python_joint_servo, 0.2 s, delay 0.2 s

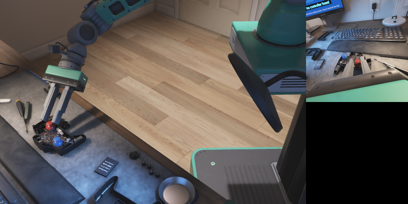R joints 8 68 25 37 -58 19 139, 718 183 58, 29 77 -57, 94 -35 0, 25. Torso joints 539. Camera 441 851 630, -1 -79 -61, -100 1 -1
arm.servo_j([0.142, 1.179, 0.444, 0.640, -1.010, 0.336, 2.421])
arm.gripper.move(0.025)
torso.move(0.539)

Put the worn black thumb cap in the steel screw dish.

arm.servo_j([0.220, 1.024, 0.597, 0.796, -1.008, 0.232, 2.292])
